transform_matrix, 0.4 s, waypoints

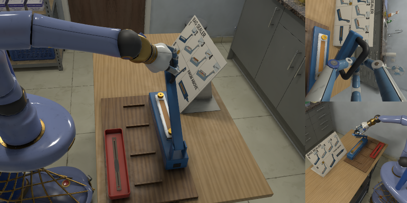R 568 203 322, 45 66 -60, 84 -8 54, 0, tips 0 -8 145, 5 4 144, -7 4 144. Base. Camera 619 -518 818, -11 72 -68, 97 21 7
matrix: -0.309 0.838 0.450 0.568 0.744 -0.081 0.664 0.203 0.593 0.540 -0.598 0.322; gripper: 0.000; thumb: 0.000 -0.008 0.145; index: 0.005 0.004 0.144; middle: -0.007 0.004 0.144
base: 0.000 0.000 0.000

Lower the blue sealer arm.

matrix: -0.363 0.798 0.480 0.546 0.877 0.119 0.465 0.249 0.314 0.590 -0.744 0.256; thumb: 0.000 -0.007 0.145; index: 0.004 0.002 0.144; middle: -0.006 0.003 0.144
